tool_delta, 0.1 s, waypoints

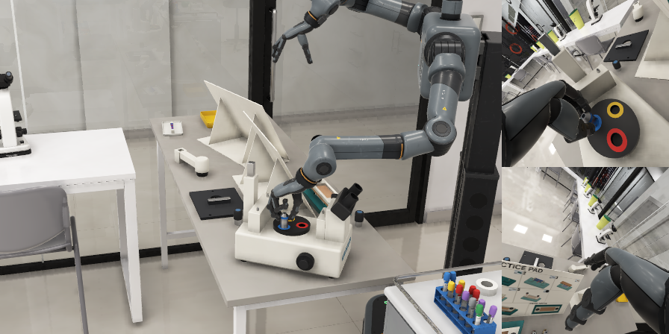R 154 566 2288, 0 100 0, -98 0 19, 96, tips 17 -13 122, 29 106 123, 6 107 125, -18 107 121. L 117 907 1776, 1 100 2, 96 0 -29, 21, tips 17 -28 123, 25 -65 125, 6 -65 125, -13 -42 57. Base. Camera 1059, 1 39 92, 100 -2 0

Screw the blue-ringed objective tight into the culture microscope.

R500500500t500500500 L499498500501500403510t500504500i500495500m500494499r500502507 B500500500
